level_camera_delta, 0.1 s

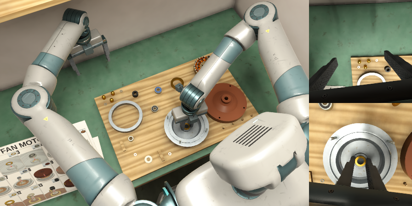R 108 1090 448, 0 100 0, 94 0 33, 29. L -284 950 668, 0 100 0, 87 0 50, 128. Base. Camera 1128, -2 89 45, 100 3 0

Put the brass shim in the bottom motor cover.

R500501500500500500515 L500500500 B500500500
